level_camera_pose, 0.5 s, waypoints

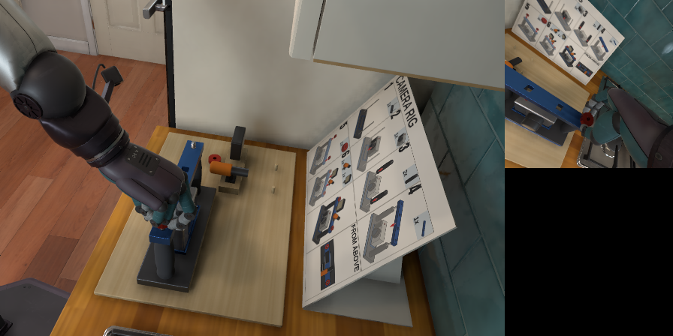R -86 467 389, 0 100 0, 99 0 -13, 21, tips 14 30 124, 24 64 125, 6 66 124, -10 43 56, -22 42 51. Camera 643, 7 68 73, 99 -10 0
R478617347500600500599500487021t500500500i500500500m500500500r500500500l500500500

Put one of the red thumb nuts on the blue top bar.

R478618347500600500599500487006t502516495i499492498m500491497r500499500
